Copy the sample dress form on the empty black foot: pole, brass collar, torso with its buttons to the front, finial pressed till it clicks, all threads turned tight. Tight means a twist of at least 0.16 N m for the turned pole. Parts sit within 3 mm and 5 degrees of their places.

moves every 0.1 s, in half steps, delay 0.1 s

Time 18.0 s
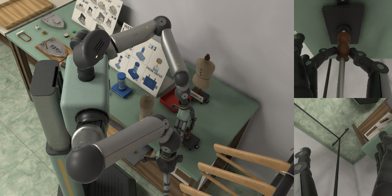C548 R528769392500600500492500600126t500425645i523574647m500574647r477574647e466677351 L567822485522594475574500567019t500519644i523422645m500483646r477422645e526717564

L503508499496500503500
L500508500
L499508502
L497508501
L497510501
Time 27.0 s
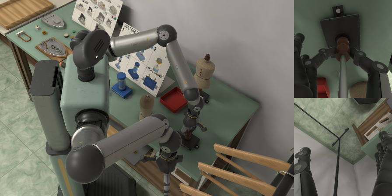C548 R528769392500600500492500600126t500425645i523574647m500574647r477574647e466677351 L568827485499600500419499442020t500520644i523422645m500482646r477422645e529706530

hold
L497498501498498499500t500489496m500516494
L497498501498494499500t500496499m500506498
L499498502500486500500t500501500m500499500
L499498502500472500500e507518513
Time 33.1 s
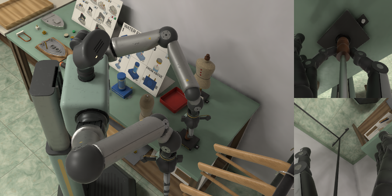C548 R528769392500600500492500600126t500425645i523574647m500574647r477574647e466677351 L568827485500600500502500400020t500520645i523423645m500482646r477417644e531713536

L499500502498612499500e496484486
L499498502498604499500
L499498502500566500500t500488496m500518493
L499498502500524500500t500487496
Lt500487495
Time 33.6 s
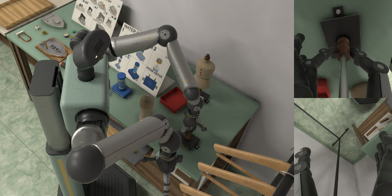C548 R528769392500600500492500600126t500425645i523574647m500574647r477574647e466677351 L568828485500600500416500445020t500520645i523423645m500482646r477417644e530709533

hold
Lt500490497m500514495r500495497
L497498501500498500500t500497499m500505499r500498499
L497498501500494500500t500501500m500499500r500501500
L499500502500486500500r500501501
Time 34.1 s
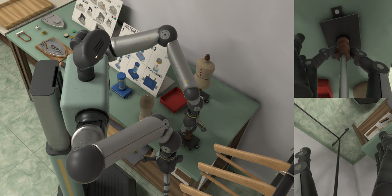C548 R528769392500600500492500600126t500425645i523574647m500574647r477574647e466677351 L568827485500600500416500446021t500521645i523423645m500482646r477416643e530709533

L499500502500472500500t500501500
L496500503500446500500t500501500m500499500r500502502
L496498503500418500500t500503500i500494497m500497500r500496498
L496498503500398500500m500496500r500495497
L499498502500388500500t500501500i500494497m500498500
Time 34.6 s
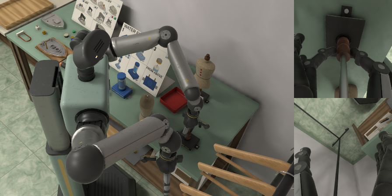C548 R528769392500600500492500600126t500425645i523574647m500574647r477574647e466677351 L568828485500600500444500417026t500523645i523422644m500480646r477417644e531712536

L499498502500382500500i500490494m500499500r500493496
L497498501500382500500i500488493r500488491
L497500501500382500500i500489493m500499500r500491494
L497500501500382500500i500491494
L496498503500382500500i500492494r500496497
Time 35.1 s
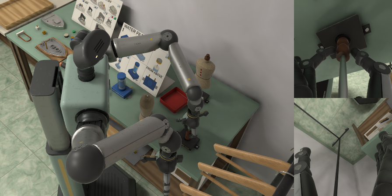C548 R528769392500600500492500600126t500425645i523574647m500574647r477574647e466677351 L568827484500600500547500412029t500525645i523407636m500477646r477406637e533721541

L496498503500382500500i500494495r500493494e503530506
L499498502500382500500i500495496
L499500502498382499500r500496496e501512503
L497500501498382499500r500497497e500502500
L497498501500382500500r500497497e500496496
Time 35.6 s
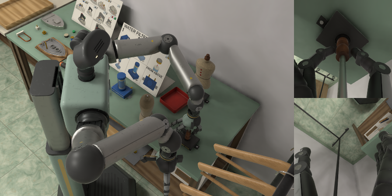C548 R528769392500600500492500600126t500425645i523574647m500574647r477574647e466677351 L568828485500600500600500503030t500525645i523397629m500477646r477400631e533728544

L497498501500382500500e500496496
L499498502500382500500e501502494
L499498502500382500500e501502494
L497498501498382499500e501506498
L497498501498382499500e500500500
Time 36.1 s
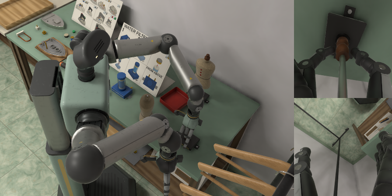C548 R528769392500600500492500600126t500425645i523574647m500574647r477574647e466677351 L568828485500600501542499591030t500525645i523397629m500477646r477400632e533728543

L496498503497382501500e500502500
L497498501499382502500e501502494
L499498502500382500500e501502494
L499500502500382500500e500498500
L496500503498390499500
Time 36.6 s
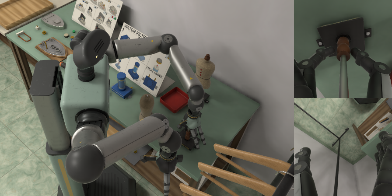C548 R528769392500600500492500600126t500425645i523574647m500574647r477574647e466677351 L568827484500600501438499578030t500525645i523397629m500477646r477400632e533728543

L496496503498432499500
L496498503500476500500
hold
L497500501500500500500
Lt500498500m500501500r500497497
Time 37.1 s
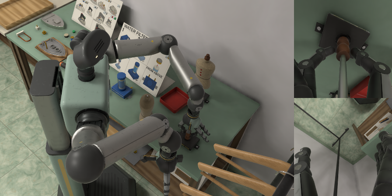C548 R528769392500600500492500600126t500425645i523574647m500574647r477574647e466677351 L568827485500600500407500536030t500525645i523397629m500477646r477400632e533730544

L499498502500502500500t500495500m500505500e500492491
L499498502500504500500t500495500e499482493
L498498499500506500500m500505500e499484493
L497498501500508500500t500494498i500502502m500507498r500497498e499488493
L499498502500516500500t500489495i500506505m500516493r500501500e499488493
